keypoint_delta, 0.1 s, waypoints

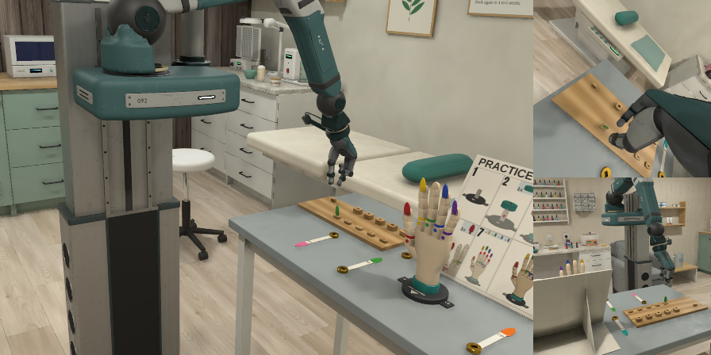R 216 459 1416, -21 97 -14, 80 26 54, 7, tips 15 31 124, 15 63 125, 6 43 74. Base. Camera 587, 1 31 95, 100 -5 0

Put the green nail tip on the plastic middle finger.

R515555510496499498504501502t500499500i500501500m500500499 B500500500
